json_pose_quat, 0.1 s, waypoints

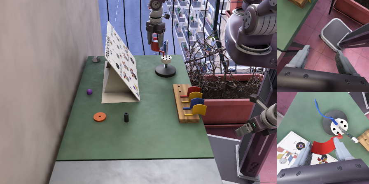R 502 -98 172, -2 1 -100, -93 38 2, 59. L 28 376 84, 28 -40 -87, -82 -57 0, 74. Base. Camera 261 1124 781, 21 -76 -61, -97 -26 -1
{"right": {"position": [0.502, -0.098, 0.172], "rotation": [0.003, 0.557, -0.830, -0.009], "gripper": 0.059}, "left": {"position": [0.028, 0.376, 0.084], "rotation": [0.114, 0.859, -0.447, 0.223], "gripper": 0.074}, "base": [0.000, 0.000, 0.000]}

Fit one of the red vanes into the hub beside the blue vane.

{"right": {"position": [0.505, -0.109, 0.170], "rotation": [0.004, 0.590, -0.807, -0.003], "gripper": 0.055}, "left": {"position": [0.028, 0.376, 0.083], "rotation": [0.116, 0.856, -0.452, 0.224]}, "base": [-0.001, 0.000, 0.000]}
